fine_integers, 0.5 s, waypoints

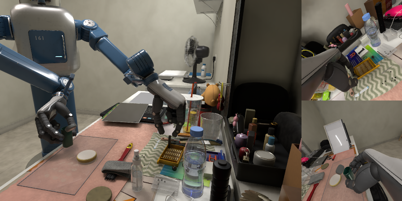R 724 -7 817, 73 33 -61, 41 -91 0, 32, tips 21 39 176, 34 91 178, 9 92 178, -15 61 79, -32 59 72. L 912 333 830, -1 0 -100, -77 -63 1, 14, tips 21 -41 177, 22 -92 178, 9 -62 105, -14 -57 94, -30 -55 85. Camera 1448 -49 1142, -83 47 -28, 49 87 0
72384,-699,81680,-25979,-5627,-12889,3158,2132,3907,17610,3356,9147,17818,898,9241,17794,-1470,6100,7916,-3152,5939,7215,91219,33316,83013,28342,-13413,-175,1406,2101,-4142,17656,2191,-9182,17834,856,-6174,10547,-1442,-5675,9405,-3033,-5540,8454

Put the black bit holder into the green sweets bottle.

72331,-664,81651,-25949,-5713,-12830,1771,2246,5000,17345,3277,8551,17692,897,8768,17643,-1422,6077,7955,-3045,5933,7277,91209,33346,81413,28420,-13435,-91,1386,2086,-4153,17655,2254,-9189,17826,835,-6193,10579,-1455,-5683,9426,-3072,-5539,8460
